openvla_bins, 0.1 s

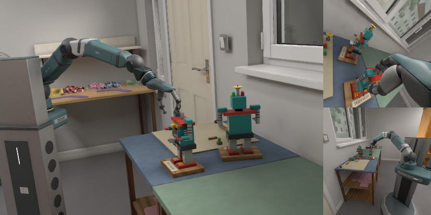R 35 9 1473, 21 97 13, 81 -10 -57, 40, tips 15 19 124, 24 75 126, 6 75 126. Base. Camera 557, -8 -97 -22

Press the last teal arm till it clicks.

128 124 127 128 128 128 108 128 128 128 128 128 128 128 128 128 128 128 128
